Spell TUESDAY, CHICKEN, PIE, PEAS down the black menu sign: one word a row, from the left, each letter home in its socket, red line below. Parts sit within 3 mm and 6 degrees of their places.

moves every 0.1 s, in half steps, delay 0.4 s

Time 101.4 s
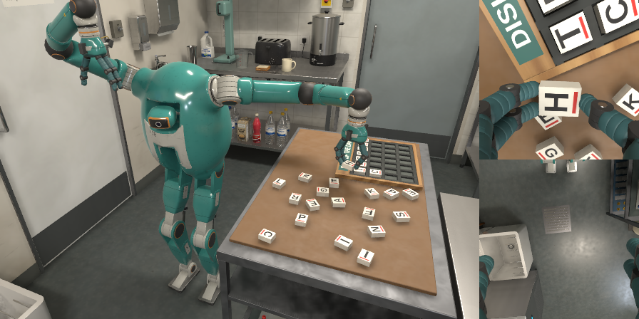C527 R390570528500600500590500457126t500425646i512574647m488574647e341547573 L610644523499600500574500432036t500527646i512474647m488474647e575600587

L541520516499482498500
L520512506501492497500
L507504501
hold
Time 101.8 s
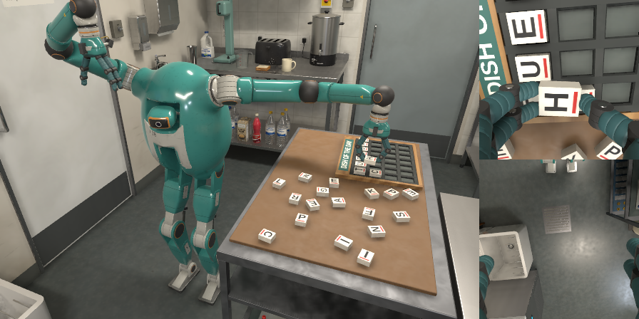C527 R390570528500600500590500457126t500425646i512574647m488574647e341547573 L630647533499600500591501459036t500527646i512474646m488474647e575598581

hold
L499510498
L500520500
L500522500
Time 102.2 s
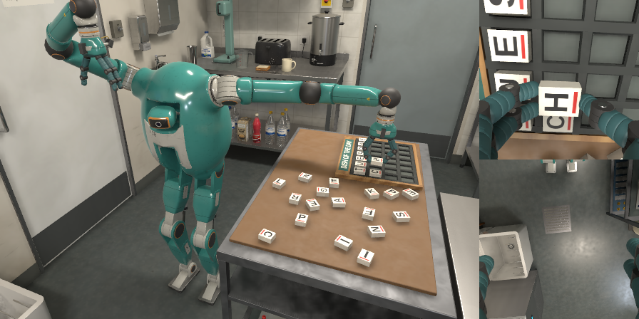C527 R389570528500600500590501457126t500425646i512574647m488574647e341547573 L634649535500600500593500464036t500527646i512474646m488474647e575598580

L500518500
L499514498
L499510498
L500506500
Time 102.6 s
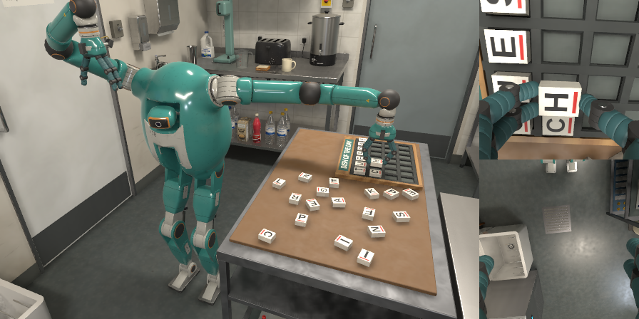C527 R390570528500600500590501457126t500425646i512574647m488574647e341547573 L634651535500600501593500464036t500527646i512474646m488474647e575600580

L500504500
hold
hold
hold
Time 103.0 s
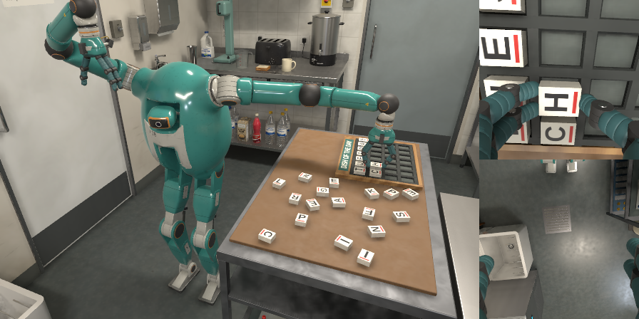C527 R390570528500600500590501457126t500425646i512574647m488574647e341547573 L634654535500600500593500464036t500527646i512474646m488474647e575601580

Lt500497500i500502500m500502500
Lt500501500i500501500m500501500
Lt500501500i500498500m500498500
Lt500503500i500497500m500497500
L500496500i500496500m500496500
L500492500
